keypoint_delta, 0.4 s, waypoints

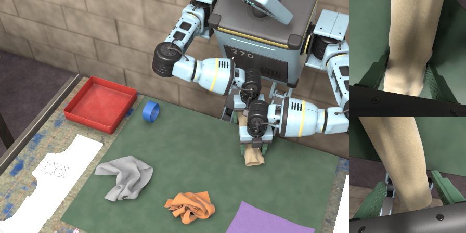R 237 1286 1095, 1 100 1, -100 1 2, 77. L 245 1288 944, 2 100 1, 100 -2 0, 64. Base. Camera 2158, -3 75 66, 100 3 0

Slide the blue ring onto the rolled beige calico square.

R497460501505501499496501499 L500500500 B500500500
